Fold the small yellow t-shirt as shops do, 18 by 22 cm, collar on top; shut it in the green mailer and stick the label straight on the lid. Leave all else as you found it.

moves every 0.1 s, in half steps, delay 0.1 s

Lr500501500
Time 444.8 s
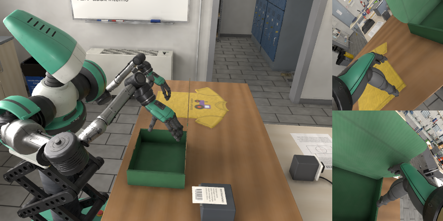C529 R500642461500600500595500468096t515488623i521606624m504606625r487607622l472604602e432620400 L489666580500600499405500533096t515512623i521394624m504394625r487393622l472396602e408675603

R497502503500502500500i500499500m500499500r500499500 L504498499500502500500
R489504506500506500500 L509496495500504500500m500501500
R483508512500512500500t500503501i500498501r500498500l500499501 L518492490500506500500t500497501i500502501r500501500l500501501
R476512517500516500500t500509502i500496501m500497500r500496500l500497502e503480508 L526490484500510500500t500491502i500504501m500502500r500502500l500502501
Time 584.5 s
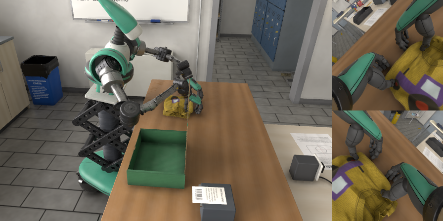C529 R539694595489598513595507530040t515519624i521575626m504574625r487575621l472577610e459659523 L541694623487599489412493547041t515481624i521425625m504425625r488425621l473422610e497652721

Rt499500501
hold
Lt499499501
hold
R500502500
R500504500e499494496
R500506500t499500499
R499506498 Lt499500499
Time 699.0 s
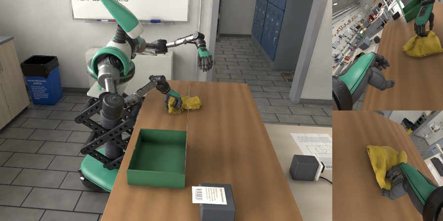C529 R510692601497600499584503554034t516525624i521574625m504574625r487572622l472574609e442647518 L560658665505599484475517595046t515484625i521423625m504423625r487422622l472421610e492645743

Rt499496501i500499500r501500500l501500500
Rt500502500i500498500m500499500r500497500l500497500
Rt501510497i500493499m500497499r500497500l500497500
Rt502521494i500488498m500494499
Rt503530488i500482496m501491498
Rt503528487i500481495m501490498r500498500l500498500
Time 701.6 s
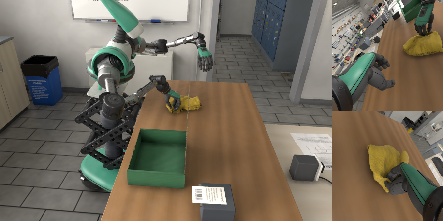C529 R510693600497600498584504554000t518548619i521562625m505561625r487556622l472558609e442648518 L560658665505599484475517595046t515484625i521423625m504423625r487422622l472421610e492645743

hold
hold
hold
hold
Rl500499500
hold
hold
hold
hold
Rr500499500
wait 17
R498502501
R498492501501500502500
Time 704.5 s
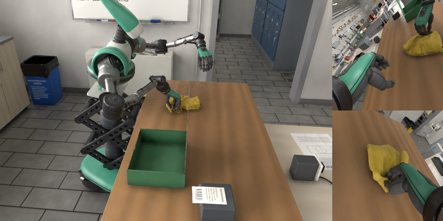C529 R510693600497600498584504554000t519548619i523562625m505561625r487555621l472557609e442647518 L560658665505599484475517595046t515484625i521423625m504423625r487422622l472421610e492645743

R501476502502500499500
R505462502501500497500t502528483
R507448502501500496500m500488495
R510440503502500495500
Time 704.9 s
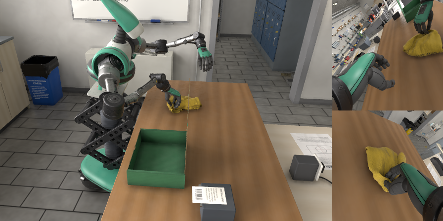C529 R510688600497600499584503554000t519548619i523562625m505561625r487555621l472557609e442646518 L560658665505599484475517595046t515484625i521423625m504423625r487422622l472421610e492645743

R510436503504498494500
R512436504504498494500i497475490
R512438504506498492500
R515438505506496492500t503528482i499474489r500499500l500499500e510486499
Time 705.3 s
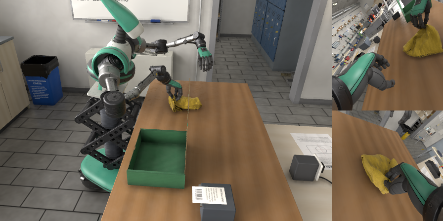C529 R512675601501600501584499555000t518549620i521563626m504560625r487555621l472557609e444644518 L560658665505599484475517595046t515484625i521423625m504423625r487422622l472421610e492645743

R515438505506496492500
R517438507506496492500m501490495
R517440507506496494500i502473489
R520440508506496492500
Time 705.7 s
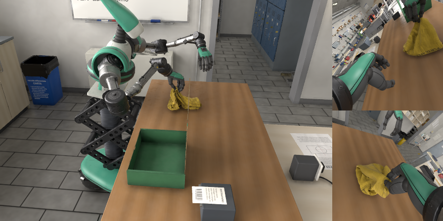C529 R515662602507600505582491557000t518550619i518563626m504557624r487555621l472557609e447642518 L560658665505599484475517595046t515484625i521423625m504423625r487422622l472421610e492644743

R520440508506496492500m501491496
R519440506507496491500t500527483r500499500l501499500
R519438506507496491500
R519440506507496491500m500492497
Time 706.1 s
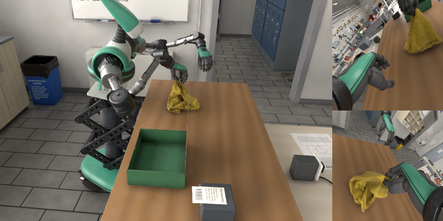C529 R520650604513599510579484559000t521551619i525563626m504555623r487554621l472556609e452642520 L560658665505599484475517595046t515484625i521423625m504423625r487422622l472421610e492644743

R519440506507498491500i495472488m500492496r500499500l500499500
R520440508507498491500t500527482
R522440507507498489500m501492496r500499500
R522440507509498488500l500499500
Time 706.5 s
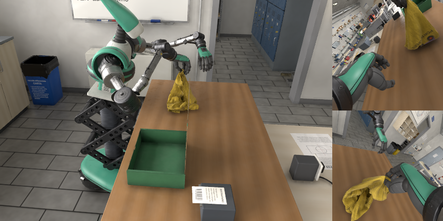C529 R524637606519597515577476559000t520552619i522564626m503554623r487553621l473555609e458641522 L560658665505599484475517595046t515484625i521423625m504423625r487422622l472421610e492644743

R521440505509498490500i499470487
R521440505507498491500
R522442507507498491500e525484510
R522442509507498489500
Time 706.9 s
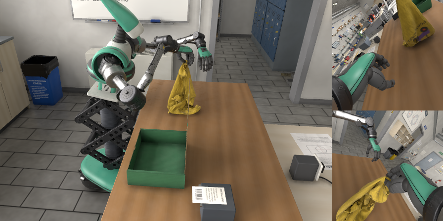C529 R528625607525595521574467559000t519552619i520564626m504554623r487553621l473554609e464639525 L560658665505599484475517595046t515484625i521423625m504423625r487422622l472421610e492644743

R522448507507498491500
R518456504506498492500
R513466502504498494500
R510476503504500494500
